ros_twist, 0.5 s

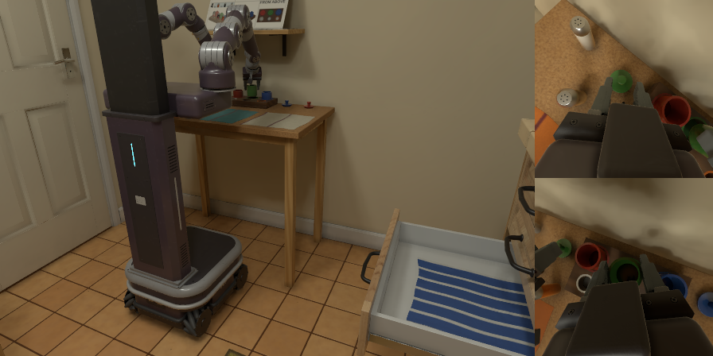R 679 10 869, 53 34 -78, 53 -85 -1, 56. L 644 188 847, 56 32 -76, 50 -87 1, 40. Base. Camera -1068 -939 1167, 83 41 -38, 44 -90 -2

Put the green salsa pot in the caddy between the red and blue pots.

right_twist: {linear: {x: 0.004, y: 0.001, z: -0.006}, angular: {x: 0.00, y: 0.00, z: 0.00}}
right_gripper: {position: 0.050}
left_twist: {linear: {x: 0.000, y: 0.000, z: 0.000}, angular: {x: 0.00, y: 0.00, z: 0.00}}
left_gripper: {position: 0.040}
cmd_vel: {linear: {x: 0.000, y: 0.000}, angular: {z: 0.000}}
